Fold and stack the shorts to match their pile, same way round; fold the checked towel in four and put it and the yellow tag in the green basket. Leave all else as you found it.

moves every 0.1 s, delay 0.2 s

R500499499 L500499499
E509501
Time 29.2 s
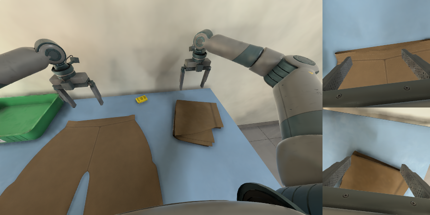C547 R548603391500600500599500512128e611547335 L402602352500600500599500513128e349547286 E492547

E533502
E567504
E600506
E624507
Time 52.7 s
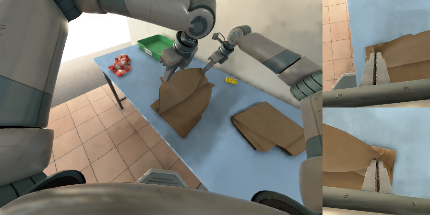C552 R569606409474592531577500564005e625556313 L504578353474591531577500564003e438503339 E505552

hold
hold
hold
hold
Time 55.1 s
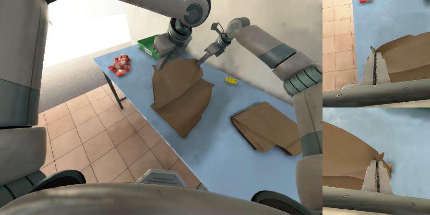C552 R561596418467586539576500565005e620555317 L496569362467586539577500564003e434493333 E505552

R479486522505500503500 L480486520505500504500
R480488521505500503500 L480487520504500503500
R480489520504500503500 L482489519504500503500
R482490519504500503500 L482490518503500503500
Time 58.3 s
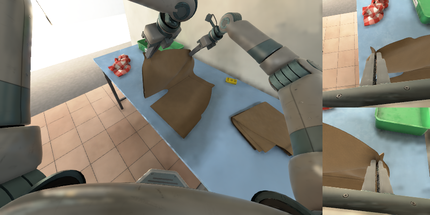C552 R550588433459577549577500564005e611554323 L485561375459577549577500564003e430491331 E505552

R510509487 L514515480
R509510487 L515517480e521499500
R509512488 L515519480e524494496
R509512488 L515519479e525495496
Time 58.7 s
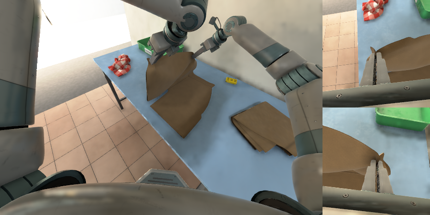C552 R553589429459577549577500564005e617556319 L489565370458576549576500564003e436490332 E505552

R509513488 L515520479e522502501
R508512489499500500500 L515521480499500499500e520508504
R507512489 L514523480
R507512489 L514523481499500499500
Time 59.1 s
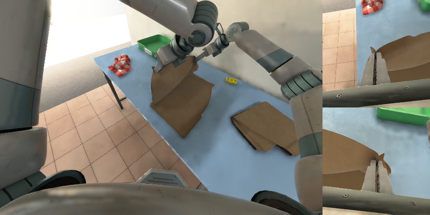C552 R557594424459577549577500564005e621559316 L495572362458576549576500565003e444489331 E505552

R507512489499500499500 L514524480499500499500
R508512490 L514523481499500499500
R507512490499500499500 L514524481499500499500
R506513490 L514524481499500499500
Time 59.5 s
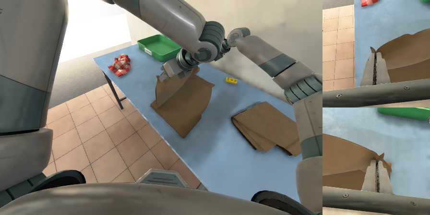C552 R560598421459577549577500564005e625561313 L500579357459577549576500564003e451492332 E505552

R506512491499500499500 L513524482499500499500
R507511491 L513523482499500499500
R506510491499500499500 L512522483499500499500
R506511491499500499500e505502495 L512521483499500499500
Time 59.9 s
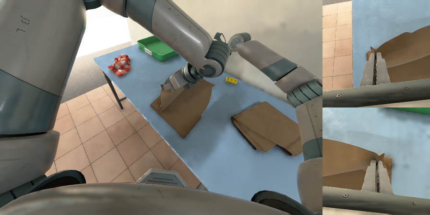C552 R563604418460578548577500564005e627564310 L505589350460578548576500564003e459497333 E505552

R505511491499500499500 L512520484499500499500
R505510492499500499500 L512519485499500499500
R504509492499500499500 L511518486499500498500
R504509492 L510518487
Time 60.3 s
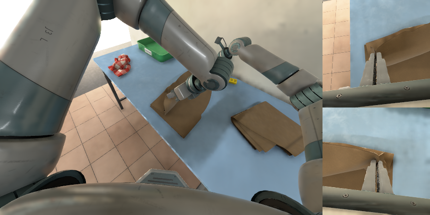C552 R565608415461579547577500564005e629565308 L510597344460579547577500564003e466502334 E505552

R503508493499500499500 L509516488499500499500
R503507493 L509515488499500499500
R503506494 L508513489
R502506494499500499500 L507512490e510516503
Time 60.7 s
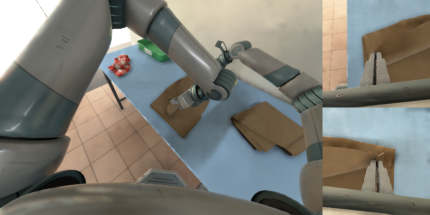C552 R567612413461580546577500564005e631566306 L514603340462580546577500564003e471506335 E505552

R502505495 L506510492e507515504
R501504496 L505509493499500499500
hold
hold
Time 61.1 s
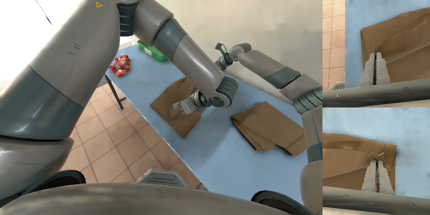C552 R568614411462581545577500564005e632567305 L516608337462580546577500564003e475511335 E505552

R499499498 L499500498500500500500
hold
hold
hold
hold
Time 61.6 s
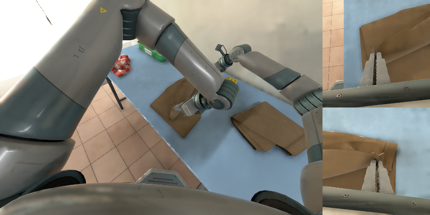C552 R568615411462581545577500564005e632567305 L517609336462581545577500564003e476513336 E505552

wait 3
R500500498501500501500 L501501497501500501500
R501501496502500501500 L503504494502500501500
R503503493503500502500 L505508491503500502500
R504504492503500503500 L507510488503500503500
R505505490503500503500 L508512486504500503500
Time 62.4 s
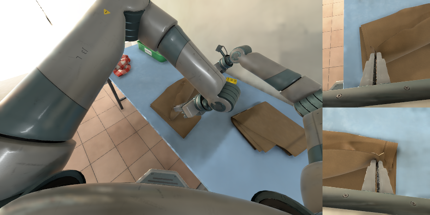C552 R568616410462580546577500564005e633568304 L518610335462580546577500564003e477513335 E505552

R506506490504500504500 L509513485504500503500
R506506490505500504500 L510514485504500503500
R506507490505500504500 L510514485504500503500
R505506490504500503500 L509513485504500503500e524523493
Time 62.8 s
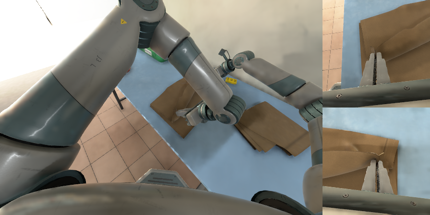C552 R570618407458577549577500564005e636571299 L521615331459576550577500564003e486517332 E505552

R505506490503500503500 L508512486504500503500e519530497
R504504492503500502500 L507510489503500503500e513534501
R503503493502500502500 L505508491e510531501
L503504495501500501500e504521502
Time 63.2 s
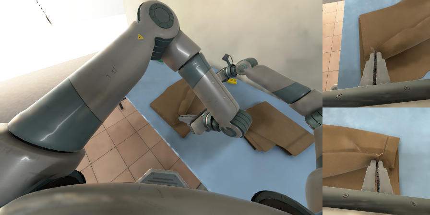C552 R572620404455572553576500564005e640574293 L524620326456572553577500564003e494523330 E505552

R500500497501500501500 L501502497
hold
R499499499
hold
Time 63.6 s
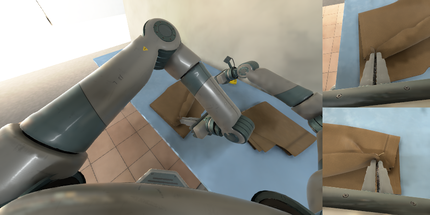C552 R573621403454571554576500564005e642575291 L526621325455571554577500564003e496531330 E505552

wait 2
R501500497 L500500497e494528508
R502500496 L500501496e487552514
R504502494 L499502496e487551513
R505502493 L498503497501499500500e495531505
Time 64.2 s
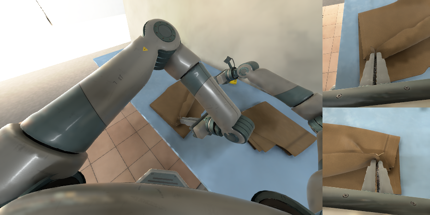C552 R573622403454571554576500564005e642575290 L526622324455571554577500564003e496533331 E505552

R505502493 L499502497e501512500
R505501493500500500511 L500502497501500500512e502505499
Le500503500
hold
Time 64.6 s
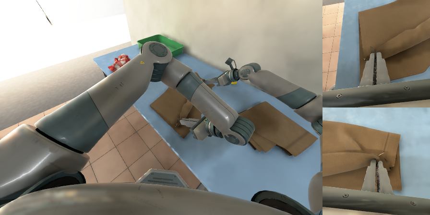C552 R575623401454571554576500564005e644575288 L526623323455571554576500565003e493546334 E505552

L499499499
hold
hold
hold
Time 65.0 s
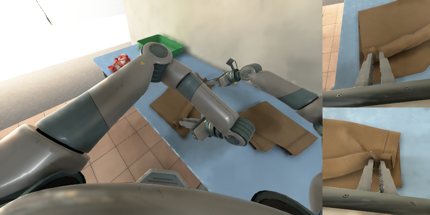C552 R576623400454571554576500564016e644575287 L526623323455571554577500564015e493546334 E505552

hold
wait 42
R499498499500500500514 L499499499500500500514
hold
hold
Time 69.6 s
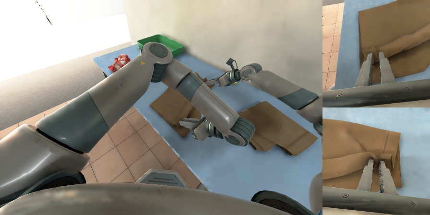C552 R576623400454571554576500564016e644575287 L526623323455571554577500564015e493546334 E505552

hold
R499499499500500499516 L499499499500500500516
hold
hold
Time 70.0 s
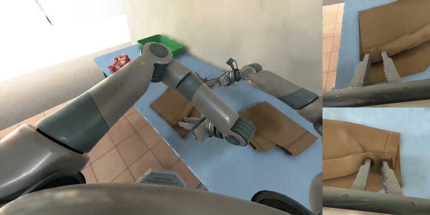C552 R576622400454571554576500564043e644575287 L526622323455571554577500564043e493546334 E505552

hold
R503497494 L504498495499500498500
R507496489499500499500 L509496490497500497500
R512494484497500497500 L514493486494500495500e503489498
R514493481496500496500 L516490484493500494503e502478498
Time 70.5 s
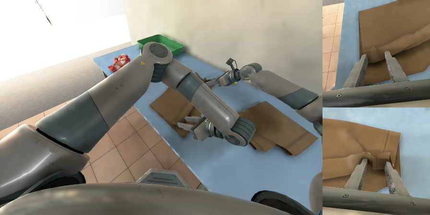C552 R576623400455571554576500564046e644575287 L526622323455571554577500564045e493546334 E505552

R515490481494500495500 L514488487491500492500e498470499
R514489481493500494505 L511487489489500491503e491470502
R513486482491500492500 L509485492488500489500e482475507
R512484483489500490504 L508484494487500489504e476478510
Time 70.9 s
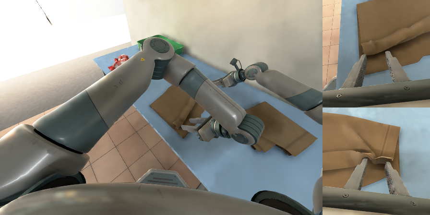C552 R581621394458575551577500564046e647572284 L532621318460578548577500564048e494541333 E505552

R510483484487500490500 L507483495487500489500e474485511
R508482485487500490503 L507483496487500489503
R506481487488500490500 L506484496488500490500
R504481489490500491500 L505485497490500491500
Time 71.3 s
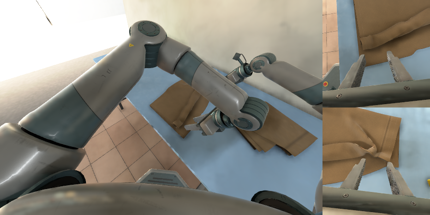C552 R585616389466584541577500564055e648566285 L535615316470588536577500564055e487532336 E505552

R502483492491500492500 L504487497492500492500
R501486493493500494500 L502488498493500494500
R499490496 L501492498
R499494497498500498503 L500496499498499498500
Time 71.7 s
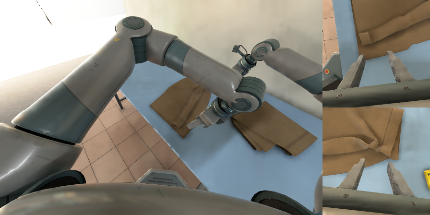C552 R588610385475592530577500564058e645560291 L537610315480595524577500564058e478531340 E505552

R499497499
hold
hold
R499499499
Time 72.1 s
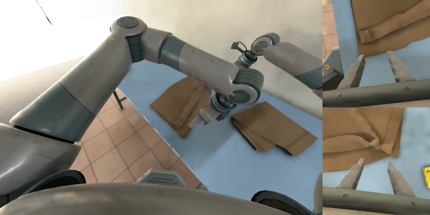C552 R588608384478594526577500564061e644558293 L538608315483597520576500565058e475532341 E505552

hold
hold
R494499501499500499507 L496499505499500499505
R489500503497500497518 L493500511498500499510
R482501506495500496500 L489501519497500498500
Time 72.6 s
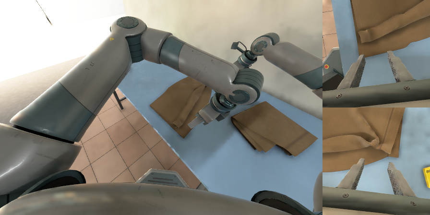C552 R588608384478594526577500564061e644558293 L538609315483597520576500565062e475532341 E505552

R478503508494500495515 L487502524497500497506
R474505510494500494500e472494532 L486503528496500496500
R473506511493500493516 L485504531496500496508
R471507512492500492500 L483506533495500496500
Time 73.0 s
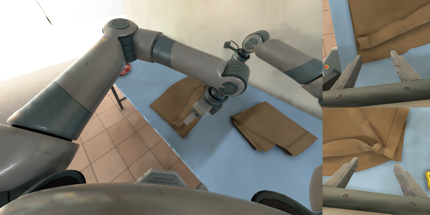C552 R582609386482596521577501564094e639557299 L535609321486598517576500565074e469533343 E505552

R470509514492500492511 L481508535495500495507
R469510516492500492500 L481510536495500495500
R469512517492500493500 L480511536495500495500
R468513519493500494500 L480513536495500495500
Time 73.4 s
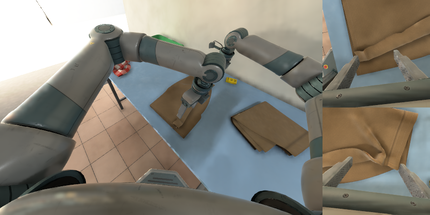C552 R573613391490599511577500564120e627555311 L529612333491599510576500565089e456537347 E505552

R468514520495500495500 L479514537495500495500
R473516517496500496500 L481517533495500495500
R480518512497500496500 L483519527496500496500
R490521506498500497500 L489522517497500497500
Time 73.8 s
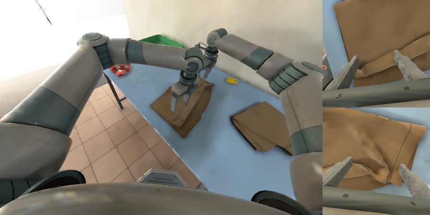C552 R562617398497600503576501564120e611555323 L523617346497600504576500565089e442543349 E505552

R495522502 L494523509e492514500
R499521499e494510502 L498524502e497514500
R500518498 L499521500
R502511497 L501513496
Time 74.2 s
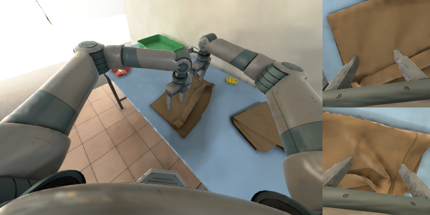C552 R559624400500600500577500564120e603558327 L520623352500600500576500565089e436549349 E505552

R505506494 L503507493
R508501492 L506502489
R510499490 L508500487
R512499489 L509499485
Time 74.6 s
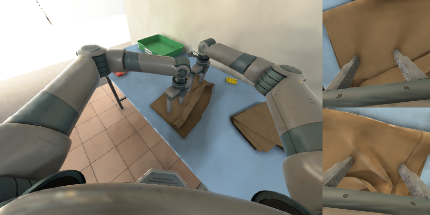C552 R559629400500600500576500565120e603560326 L520629351500600500576500565089e436552349 E505552

R513499488 L510499484
R516499487 L511499482
R516499486 L512499480
R518499484 L513499479
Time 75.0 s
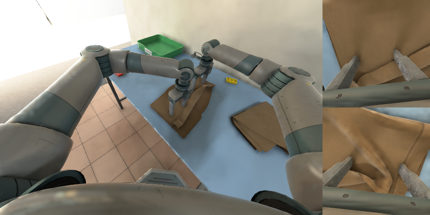C552 R564629396500600501576500565120e608561324 L524629346500600500576500565089e439553349 E505552

R518499484 L513499478
R520499483 L513499477
R520499483 L514499475
R521499482 L515499475
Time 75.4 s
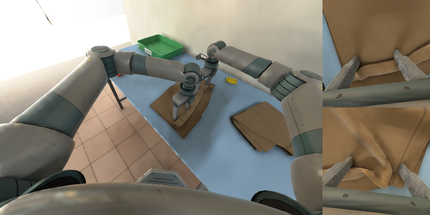C552 R569629392500600501576500564120e615561319 L527629340500600500576500565089e444553349 E505552

R522499482 L515499474
R523499481e520498485 L515499473e520500498
R523499481 L515499473e519499498
R523499481 L515499473
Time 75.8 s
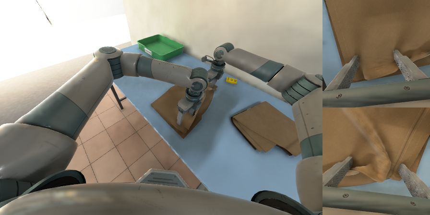C552 R577629385500600501576499565120e623561314 L533629331500600500576500565089e450554348 E505552

R522499481 L515499473
R521498482 L514499474
R520496482 L514498475
R519492482 L513494476
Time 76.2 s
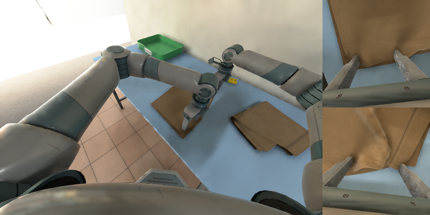C552 R585628379500600501576500564120e631560308 L539628322500600500576500565089e457553347 E505552

R517487482 L513489476
R514483485 L511484480
R510481488 L510482484
R507481491 L507481489
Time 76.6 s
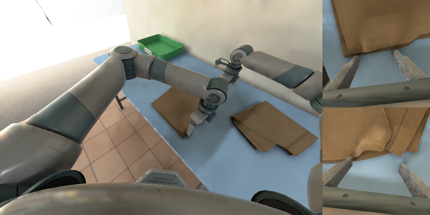C552 R591627374500600501576500564120e637559302 L543627315500600500576500565089e464553346 E505552

R505480493 L505480492
R504480494e502489499 L504479494
R502479495 L503479494
R502480496 L502480495
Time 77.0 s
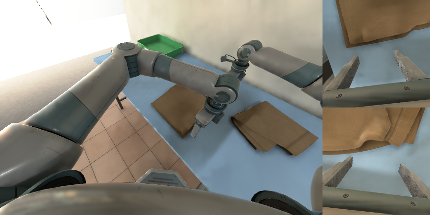C552 R595620370500600501576500564120e640557298 L546620310500600500576500565089e468549345 E505552

R501481496 L501481496
R500483497 L500483498
R500485498 L500486499
R499490499 L499490499
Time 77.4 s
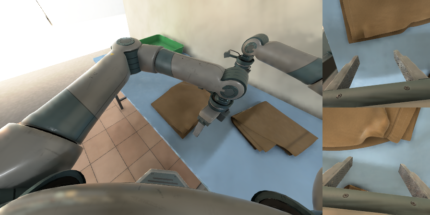C552 R596614369500600500576500564120e641553297 L547614309500600500576500565089e470545344 E505552

hold
hold
hold
hold
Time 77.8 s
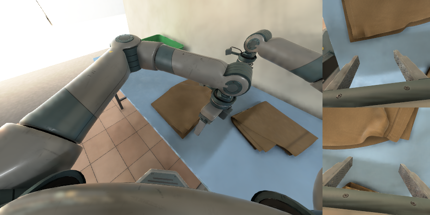C552 R596611369500600500576500564120e641552297 L547611309500600500576500565089e470543344 E505552

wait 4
B501502497
B504508490
L499499500 B508516478
B513524466
B518532455
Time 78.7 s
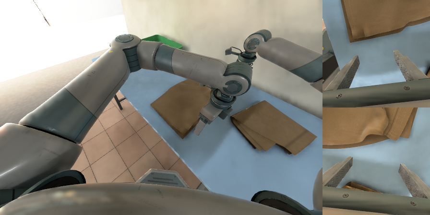C552 R596611369500600500576500565120e640552298 L547611309500600500576500565089e470543344 E505552

B523539445
B526545436
B529550430
B531553425
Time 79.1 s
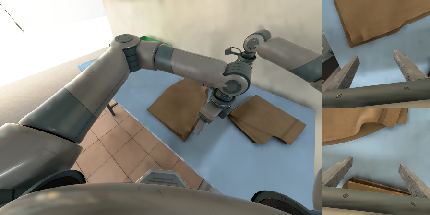C552 R596611369500600500576500564120e641552300 L547611309500600500576500565089e469543342 E505552

B533555421
B534556419
B534556420
B533554422
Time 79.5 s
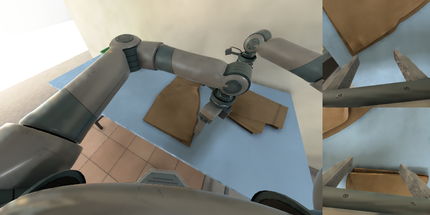C552 R596611369500600500576500564120e642552300 L547611309500600500576500565089e469543342 E505552

B531551426
B528547431
B524542439
B520536448
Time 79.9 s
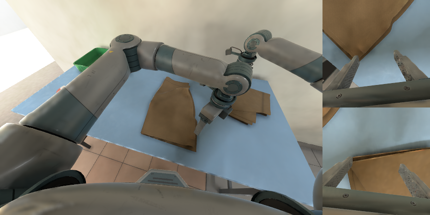C552 R596611369500600500576500564120e642552299 L547611309500600500576500565089e470543342 E505552

B516530458
B512522469
B508514481
hold
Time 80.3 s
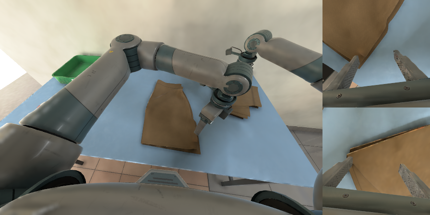C552 R596611369500600500576500564120e642552298 L547611309500600500576500565089e471543343 E505552

hold
hold
R499498499
hold
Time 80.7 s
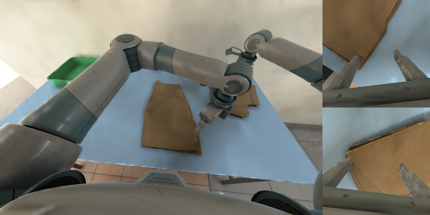C552 R596611369500600500576500564120e641552297 L547611309500600500576500565089e470543344 E505552

hold
hold
hold
R499499498500500500497 L498499499
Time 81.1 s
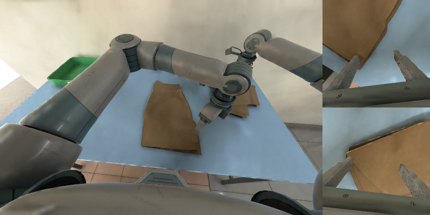C552 R596611369500600500576500564120e641552297 L547611309500600500576500565089e470543344 E505552

R494499496500498500500 L493500502500498500500
R489500493501495501500 L487500505500496499500
R484501490501493501497 L481501508500495499500
R481502488501491502493 L476502510500493499497
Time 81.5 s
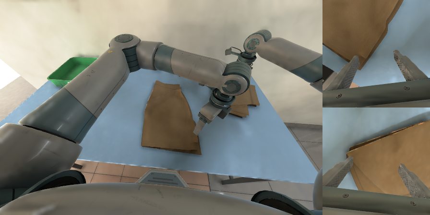C552 R595611369500600500576500565117e641552297 L546611310500600500576500565089e469543344 E505552

R478502486501489502500 L472503512499492499500
R475502484502488503495 L468503514499491499500
R472503482502487503500 L465503516499490499500
R470503480502486503495 L462503517499489499496
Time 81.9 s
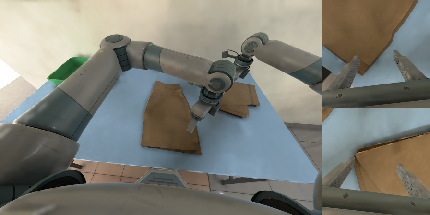C552 R589612365498600502568500573105e641553297 L538612314501600500570499572086e461544346 E505552

R468504478501485503500 L460504518499488499500
R467504478501484503495 L458504519499488498500
R466504477501483503500 L457504520500488498500
R465504477502483503494 L457504520500488498495
